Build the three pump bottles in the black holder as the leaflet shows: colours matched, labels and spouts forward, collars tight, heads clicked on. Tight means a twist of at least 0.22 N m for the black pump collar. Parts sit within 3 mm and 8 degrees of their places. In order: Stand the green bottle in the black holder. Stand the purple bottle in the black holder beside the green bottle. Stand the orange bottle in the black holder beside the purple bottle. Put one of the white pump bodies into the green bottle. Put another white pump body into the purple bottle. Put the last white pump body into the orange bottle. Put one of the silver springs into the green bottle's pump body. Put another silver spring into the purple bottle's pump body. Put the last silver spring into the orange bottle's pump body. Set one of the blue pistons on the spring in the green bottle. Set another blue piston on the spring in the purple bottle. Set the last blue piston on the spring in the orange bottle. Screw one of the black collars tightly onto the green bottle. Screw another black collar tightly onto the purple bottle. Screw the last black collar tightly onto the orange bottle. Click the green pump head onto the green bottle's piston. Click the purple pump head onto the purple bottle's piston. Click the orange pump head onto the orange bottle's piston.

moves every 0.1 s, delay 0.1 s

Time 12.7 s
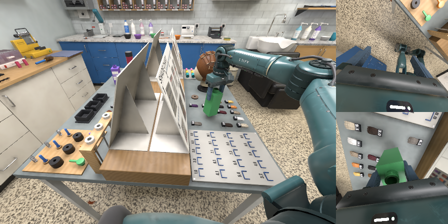C539 R561587391500600500407500464056e588533321 L392560270500600500592500539110e368535206 E480538

R497479470499462500500
R497484464499455500500
R496485463499453500500e524496482
R496485463499453500500e521496483
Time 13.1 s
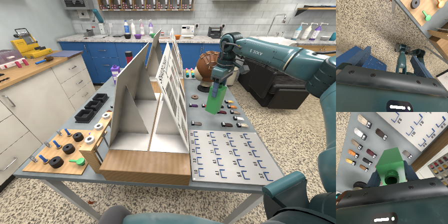C539 R559577380500600501434501425056e597530315 L392559270500600500592500539110e368535206 E480538

R496486463498453500500e518499485
R496486463498453500500e517500485
R496486463499452500500
R496485463499452500500
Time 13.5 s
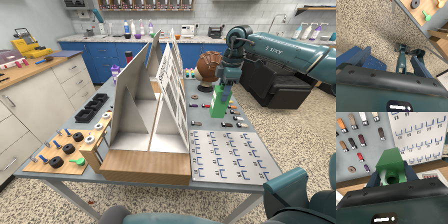C539 R558571364500600501498501400056e605529308 L392559270500600500592500539110e368535206 E480538

R496485463498453500500
R496485463498453500500
R496485463499453500500
R496486463499453500500
